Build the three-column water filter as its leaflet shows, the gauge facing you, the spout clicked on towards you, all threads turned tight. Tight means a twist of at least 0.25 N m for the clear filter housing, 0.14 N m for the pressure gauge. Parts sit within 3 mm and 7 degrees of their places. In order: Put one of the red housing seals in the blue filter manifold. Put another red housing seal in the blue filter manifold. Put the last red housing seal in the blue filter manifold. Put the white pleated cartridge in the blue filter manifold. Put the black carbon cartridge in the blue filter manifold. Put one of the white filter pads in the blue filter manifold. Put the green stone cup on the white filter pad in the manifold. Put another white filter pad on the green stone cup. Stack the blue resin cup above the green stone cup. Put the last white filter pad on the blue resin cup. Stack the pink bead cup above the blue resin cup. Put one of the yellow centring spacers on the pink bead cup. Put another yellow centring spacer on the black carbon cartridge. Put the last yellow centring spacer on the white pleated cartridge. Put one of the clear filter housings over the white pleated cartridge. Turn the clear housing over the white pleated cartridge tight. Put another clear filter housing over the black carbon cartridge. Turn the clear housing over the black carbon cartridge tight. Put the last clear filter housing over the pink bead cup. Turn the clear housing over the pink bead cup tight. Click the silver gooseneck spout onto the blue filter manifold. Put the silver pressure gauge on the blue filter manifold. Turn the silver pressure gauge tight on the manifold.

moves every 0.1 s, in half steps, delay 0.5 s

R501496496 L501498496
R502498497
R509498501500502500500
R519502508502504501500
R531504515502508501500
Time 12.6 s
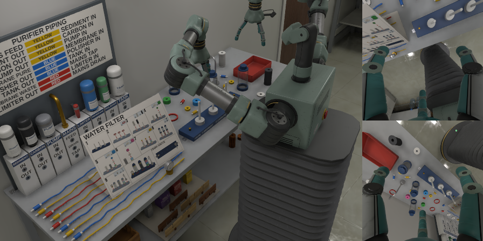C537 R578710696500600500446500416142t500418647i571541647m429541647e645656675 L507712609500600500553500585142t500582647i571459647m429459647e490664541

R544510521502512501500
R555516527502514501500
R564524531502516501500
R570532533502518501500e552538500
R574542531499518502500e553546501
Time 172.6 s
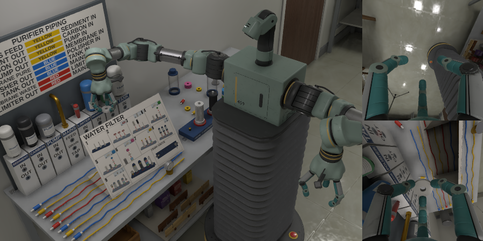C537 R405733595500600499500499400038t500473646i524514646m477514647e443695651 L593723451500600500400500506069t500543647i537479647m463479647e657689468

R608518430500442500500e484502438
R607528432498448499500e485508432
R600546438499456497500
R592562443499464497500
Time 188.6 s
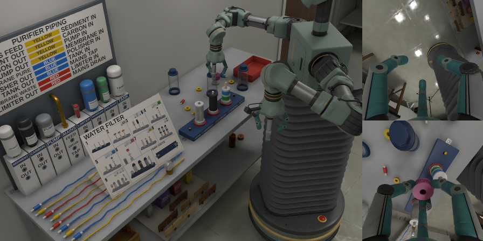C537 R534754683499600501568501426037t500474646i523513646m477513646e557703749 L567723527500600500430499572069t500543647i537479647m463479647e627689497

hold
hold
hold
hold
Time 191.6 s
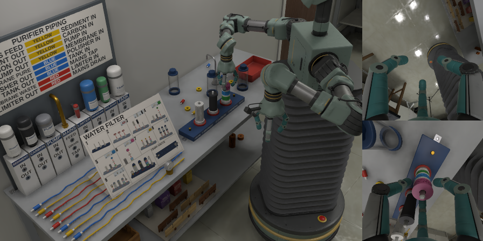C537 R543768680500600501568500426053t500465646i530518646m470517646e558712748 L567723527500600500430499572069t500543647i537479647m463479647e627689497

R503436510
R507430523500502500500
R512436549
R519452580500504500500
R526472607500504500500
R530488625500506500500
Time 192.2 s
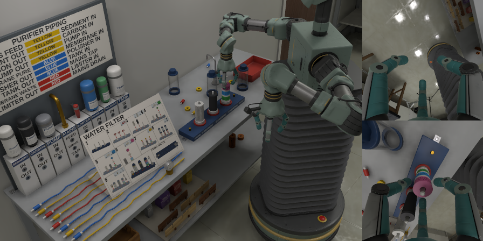C537 R543763680500600501568500426054t500465647i530517646m470517646e558708749 L567723527500600500430500572069t500543647i537479647m463479647e627689497

R532498631500508500500
R532506631500508500500
R531516629500508500500
R530530625500506500500
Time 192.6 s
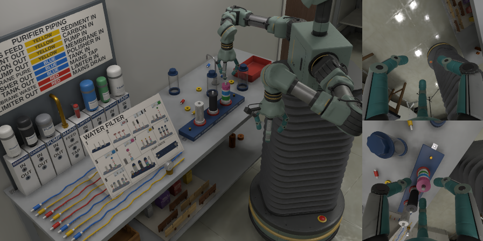C537 R544753688500600501567501426054t500465647i530517646m470517646e562703755 L567723527500600500430499572069t500543647i537479647m463479647e627689497

R527552615500506500500
R524574601500506500500
R520596582
R516608562
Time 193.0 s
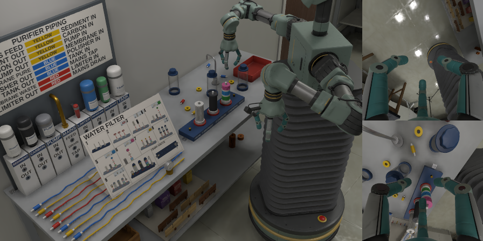C537 R550752713500600500563500422054t500465647i530517646m470517646e588702775 L567723527499600500430499572069t500543647i537479647m463479647e627689497

R510612539
R507606523
R504584511
R504558505
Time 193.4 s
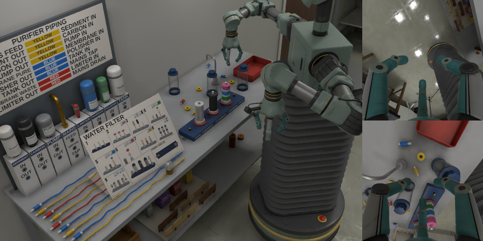C537 R554761732500600499560500420054t500465647i530517646m470517646e604704782 L567723527499600500430499572069t500543647i537479647m463479647e627689497

R503530501
hold
hold
hold
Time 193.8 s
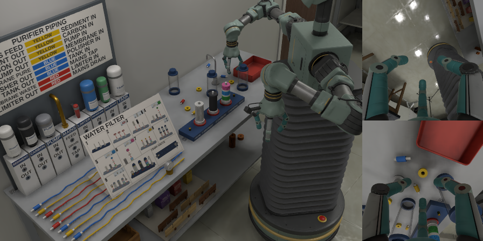C537 R556781741500600499560499420054t500465647i530517646m470518646e610707784 L567723527499600500430500572069t500543647i537479647m463479647e626689497

hold
hold
hold
R501514497t500502500i498499500m502499500
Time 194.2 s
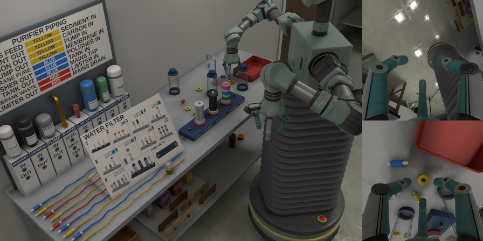C537 R556789741500600500560500420054t500465647i530517646m470518646e609709783 L567723527500600500430500572069t500543647i537479647m463479647e626689497

R501532496502502499500t500505499i494496499m506496499
R501548496t500501500i498499500m502499500
R502548499t500504499i494497499m506497499
R503538501t500500501i501501501m499501501
R503524501
R502510499
hold
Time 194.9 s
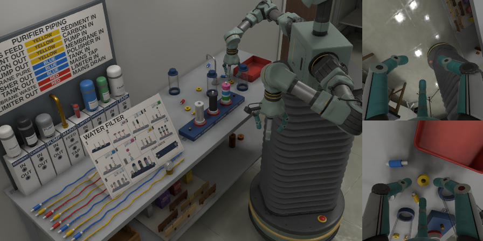C537 R556793741500600500559500419048t500468646i528516646m473516646e607711783 L567723527499600500430500572069t500543647i537479647m463479647e626689497

hold
hold
Rt500505500i496498500m503498500
Rt500513500i489494500m510494500
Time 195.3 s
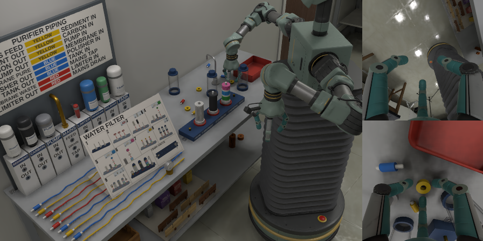C537 R556800741500600501559500419046t500468647i527515647m474516647e606713782 L567723527500600500430500572069t500543647i537479647m463479647e626689497

Rt500513500
Rt500506500i492496500
Rt500505498i494496498m506496498
Rt500509495i489494494m510494494
R503498501t500512494i486492492m514492492
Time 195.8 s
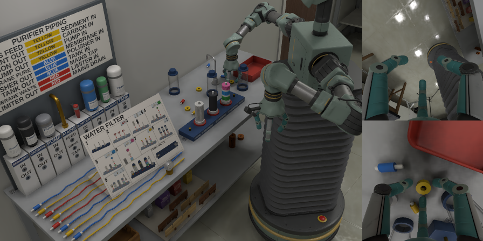C537 R556800741500600500559500419046t500469647i527515647m474516647e606713782 L567723527499600500430500572069t500543647i537479647m463479647e626689497

R503480501t500511495
R503456501m513493494
R500422500
R501400497
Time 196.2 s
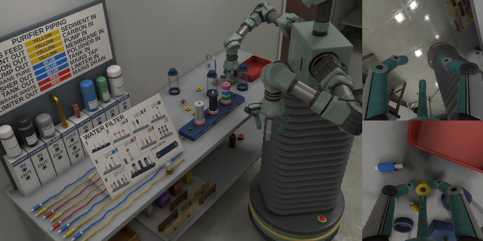C537 R556800741500600500559500419028t500479647i519511647m481511647e606713782 L567723527499600500430499572069t500543647i537479647m463479647e626689497

R500384494
R500380485
R494386468500498500500
R490398449e458482488 Le496500501
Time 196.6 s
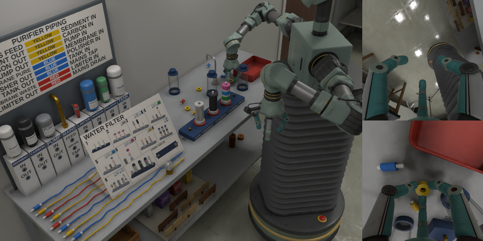C537 R556795741500600500559500419026t500480646i518511646m482511646e608711783 L567723527500600500430500572069t500543647i537479647m463479647e626689497

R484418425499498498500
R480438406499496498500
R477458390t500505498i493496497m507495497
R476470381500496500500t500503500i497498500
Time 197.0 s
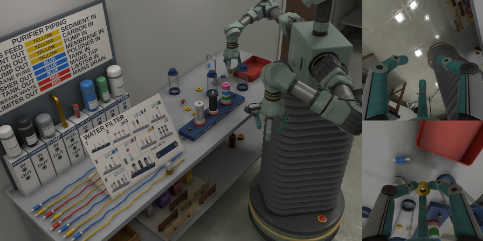C537 R556775739500600501559501419026t500480646i518511646m482511646e609706783 L567723527499600500430500572069t500543647i537479647m463479647e626689497

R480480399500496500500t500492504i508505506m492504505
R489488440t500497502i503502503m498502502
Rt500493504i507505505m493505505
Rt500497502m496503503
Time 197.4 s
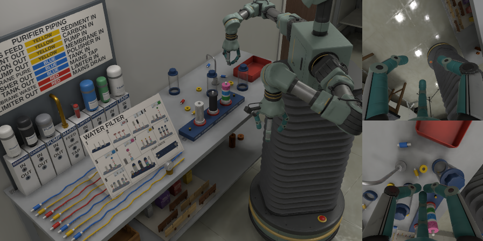C537 R553762728500600500560500420003t500489642i508504641m492505641e600704780 L567723527499600500430500572069t500543647i537479647m463479647e626689497

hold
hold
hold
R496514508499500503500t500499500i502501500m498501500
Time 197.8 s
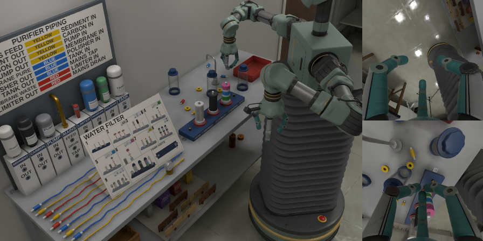C537 R549758709500600501562501422010t500486645i511506644m489506644e581704771 L567723527500600500430500572069t500543647i537479647m463479647e626689497

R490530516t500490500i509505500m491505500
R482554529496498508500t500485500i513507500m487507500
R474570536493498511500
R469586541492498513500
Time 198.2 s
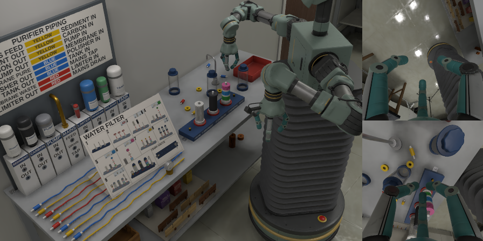C537 R549758710500600500562500422017t500483647i514508647m486509647e581705771 L567723527499600500430499572069t500543647i537479647m463479647e627689497

R471592541492498513500
R478590530
R489582518497498505500
R496564508
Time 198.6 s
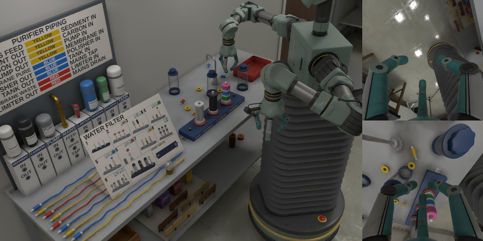C537 R547764712498600499563501422038t500472647i522513647m477513647e586708774 L567723527500600500430499572069t500543647i537479647m463479647e626689497

R501544502
R502522499
hold
R503500501
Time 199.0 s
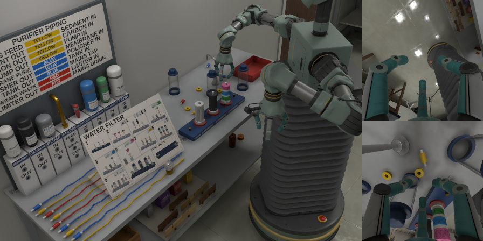C537 R542779719492600495563501423047t500468647i527516647m473516647e591713776 L567723527499600500430499572069t500543647i537479647m463479647e626689497

hold
hold
hold
hold
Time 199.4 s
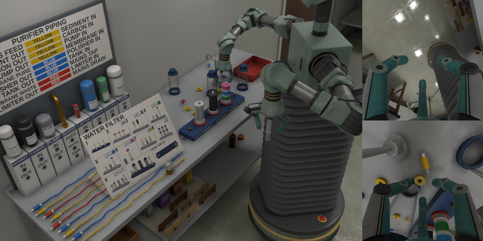C537 R541789719491599494564501423048t500468647i527516647m472516647e591717776 L567723527500600500430500572069t500543647i537479647m463479647e626689497

R503514501501500502500
R503530501
R503544501
R503544501
R502534499
R502522499
hold
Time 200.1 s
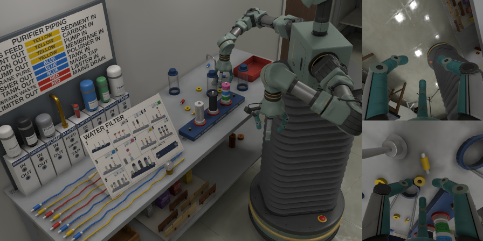C537 R541791719490599495564502423048t500468647i527516647m472516647e591718775 L567723527499600500430499572069t500543647i537479647m463479647e626689497

hold
hold
Rt500508500i493496500m508496500
Rt500512500i490494500m511494500
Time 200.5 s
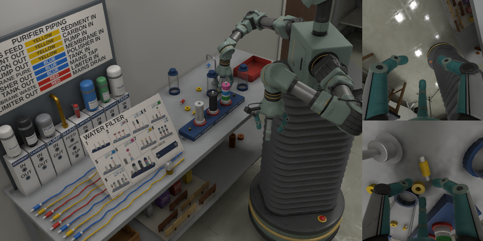C537 R541798719490599495564502423048t500468647i527516647m472516647e591721775 L567723527499600500430500572069t500543647i537479647m463479647e626689497

Rt500512500i490494500m511494500
Rt500501499i498499499m502498499
Rt500504497i496498497m506494496
Rt500508495i493496495m511491493
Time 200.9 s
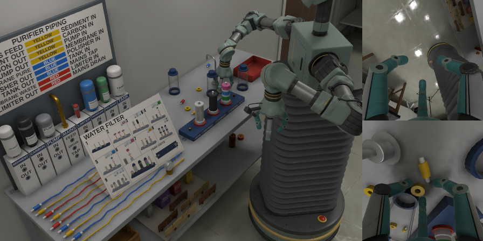C537 R541799719490599495564502423046t500469647i526515647m473515647e591721775 L567723527499600500430499572069t500543647i537479647m463479647e626689497

Rt500511496i490495495m512490493
Rt500511496i491495496m512490494
R503488501t500511496i495497498m509489495
R503472501500500500500m506489496
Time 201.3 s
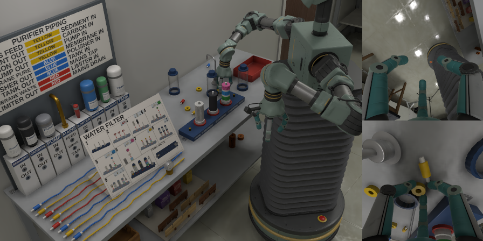C537 R541799719490599495564502423032t500475647i518511646m479514647e591721775 L567723527499600500430500572069t500543647i537479647m463479647e626689497

R501444502i499499500m506488496
R500414500t500508497m508487495e501460508
R500392500
R502382499
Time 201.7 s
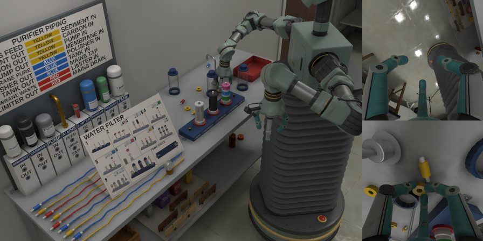C537 R541799719490599494564502423021t500477646i510506641m484514645e591721775 L567723527499600500430500572069t500543647i537479647m463479647e626689497

R503382497
R504386492t500506498m511488493
R505398482
R506412460500496500500
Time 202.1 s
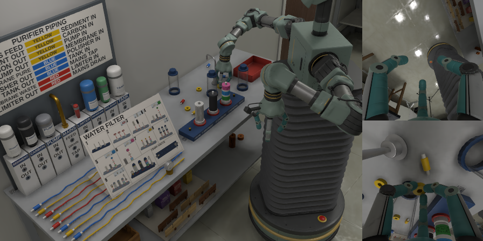C537 R541785720490599494564502423020t500480645i509505641m481513647e591715776 L567723527500600500430500572069t500543647i537479647m463479647e626689497

R508430434500494500500
R512448408500490500500t500502499i503502502m508491495
R513464391500488500500t500501500i507504503m505494497
R514476382500486500500t500501500
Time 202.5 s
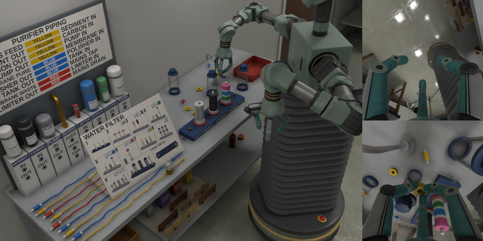C537 R541765718490599494564502423020t500480645i509505641m480512647e591708777 L567723527499600500430500572069t500543647i537479647m463479647e626689497

R514486386499486498500t500501500e406492423
R513494397499488498500
R511504423500492500500
R509512449498496501500
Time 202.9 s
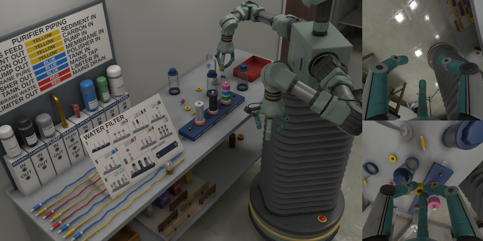C537 R542755706489599494567503426021t500479645i510506642m480512647e583706772 L567723527499600500430500572069t500543647i537479647m463479647e626689497

R507514475498498501500
hold
R503502501
hold
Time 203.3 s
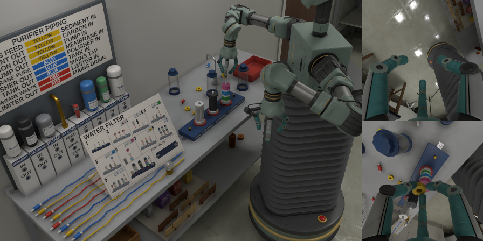C537 R544753684491599494573503432026t500477646i515509644m480511647e564704756 L567723527500600500430500572069t500543647i537479647m463479647e626689497

hold
hold
hold
hold
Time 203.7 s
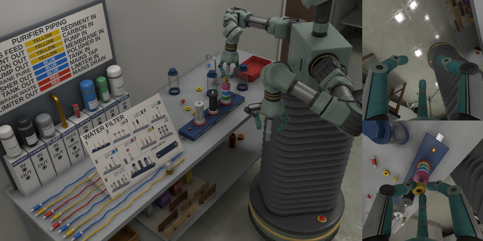C537 R545755681491599493574502432026t500477646i515509644m480511647e561706754 L567723527499600500430499572069t500543647i537479647m463479647e626689497

R501498504494500496500
R499498504488500489500
R498496507482500483500
R498496507479500480500
R498494507482500483500
R500496506487500487500
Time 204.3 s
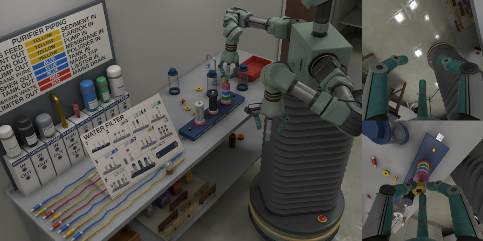C537 R545756681491599492574501432026t500477646i515509644m480511647e562706754 L567723527499600500430499572069t500543647i537479647m463479647e626689497

R501496504494500494500
R503498501497500497500
hold
hold
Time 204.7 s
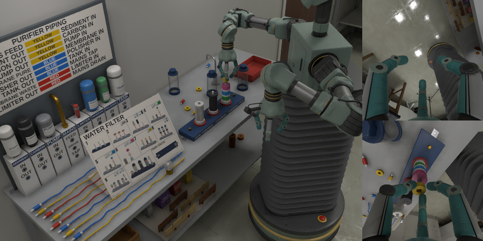C537 R545755681501598482573487433026t500477646i515509644m480511647e565709757 L567723527499600500430499572069t500543647i537479647m463479647e626689497

hold
hold
hold
R503508501
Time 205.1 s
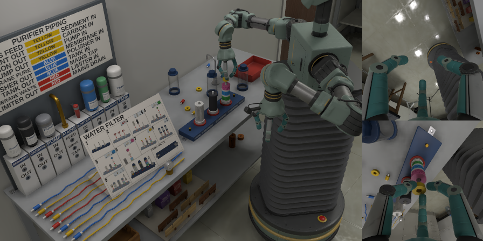C537 R545755681506597478572481434026t500477646i515509644m480511647e566710759 L567723527499600500430499572069t500543647i537479647m463479647e626689497

R503520503
R505526503
R503524503
R503520501
R503516501
R503510501
hold
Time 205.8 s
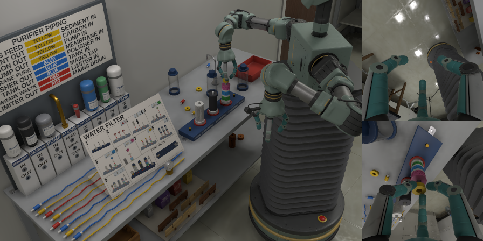C537 R545758682506597478572481434026t500477646i515509644m480511647e567712759 L567723527499600500430499572069t500543647i537479647m463479647e626689497

hold
hold
Rt500501500m503498499
Rt500501500m501500500
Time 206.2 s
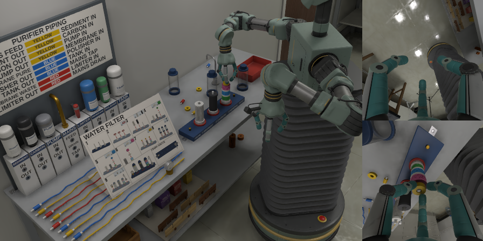C537 R545761682506597478572481434026t500477646i515509644m480511647e567714759 L567723527500600500430499572069t500543647i537479647m463479647e626689497

Rt500498500i501501500m499501500
Rt500497500i503502500m497501500
Rt500495500i504502500m496502500
Rt500492500i509505501m492504500
Ri509505502
Rt500495500i508505502
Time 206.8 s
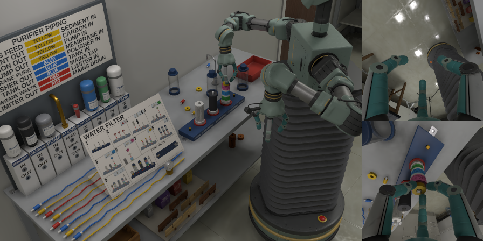C537 R545762682506597478572481434027t500477646i515509644m480512647e567714759 L567723527499600500430499572069t500543647i537479647m463479647e626689497

Ri505503501
Ri503502501
R503496501
hold
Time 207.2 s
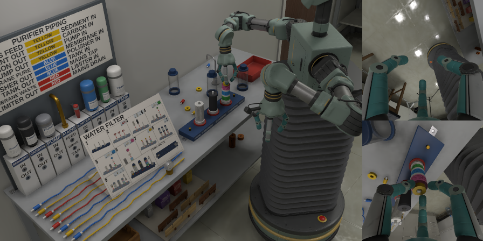C537 R545762682506597478572481434039t500471646i521512645m475514647e567714759 L567723527500600500430499572069t500543647i537479647m463479647e626689497

R501486504i501500500
R500470506500498500500
R494452521500494500500
R486442542500486500500
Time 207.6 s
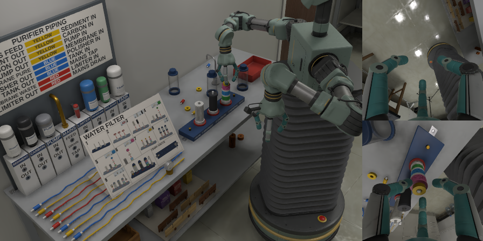C537 R545762682506597478572481434049t500467646i528516646m472516647e567714759 L567723527499600500430499572069t500543647i537479647m463479647e626689497

R480446561500480500500
R477458571500476500500
R480478563500480500500
R486498547500486500500
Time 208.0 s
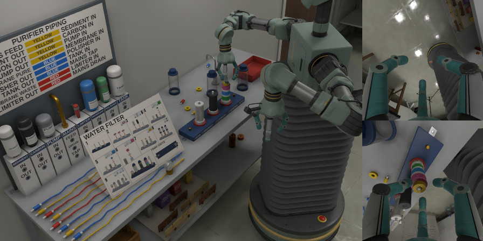C537 R545757683506597478573481435049t500467646i528516646m472516647e568711760 L567723527500600500430499572069t500543647i537479647m463479647e626689497

R493508525
R497508511
hold
hold
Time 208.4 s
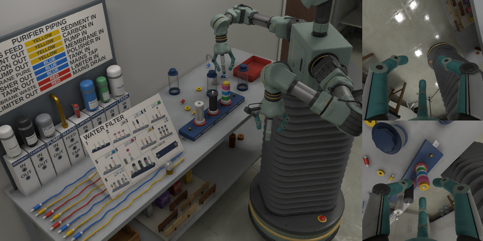C537 R540749694509597479581481445049t500467646i529516646m472516647e573705765 L567723527499600500430499572069t500543647i537479647m463479647e626689497

hold
B501500505
B504501519
R502498499 B508503537
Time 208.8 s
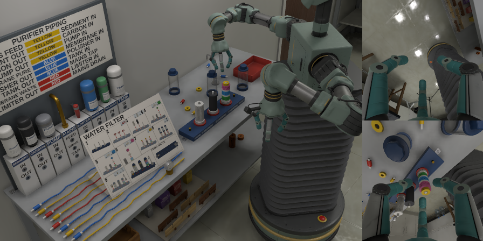C537 R539751697510597479583481447049t500467646i529516646m472516647e574705766 L567723527500600500430500572069t500543647i537479647m463479647e626689497

B511504552
B512504557
B511504553
B508503541
B504501523
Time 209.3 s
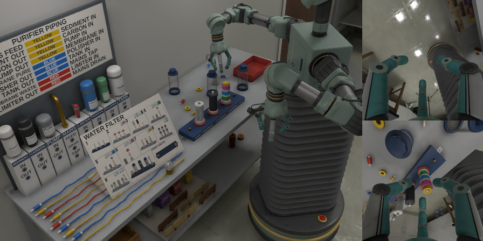C537 R537751694510597479584481450049t500467646i529516646m472516647e571705764 L571723524499600500428500569069t500543647i537479647m463479647e629689497

hold
hold
hold
hold
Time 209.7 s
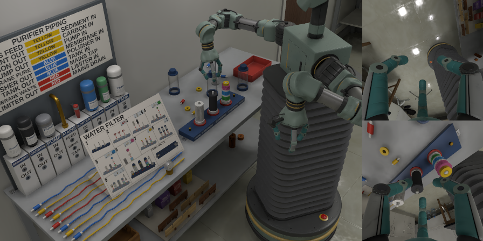C537 R524751671514597482592481465049t500467646i529516646m472516647e545705746 L586724510500600500417499556069t500543647i537479647m463479647e650689493

hold
hold
hold
hold
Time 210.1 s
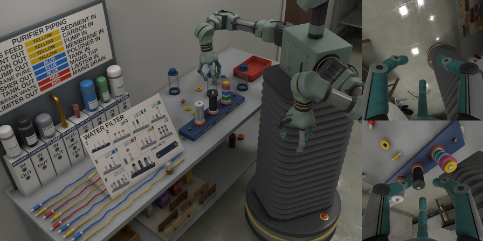C537 R524751671514597482592481466049t500467646i529516646m472516647e543705745 L588723510499600500416499555069t500543647i537479647m463479647e652689494

hold
hold
hold
R485504513i498499500m502499500
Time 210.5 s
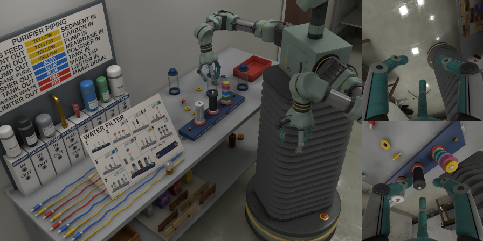C537 R524751670514597482592481466049t500467646i529516646m472516647e543705745 L587723510500600500417500555069t500543647i537479647m463479647e652689493

R467510529502502502500t500504499i494497498m506496498
R445520554504504504500t500501500i498499499m503499499
R433526573507506505500i501501500m499501500
R430532591511508507500m497502501
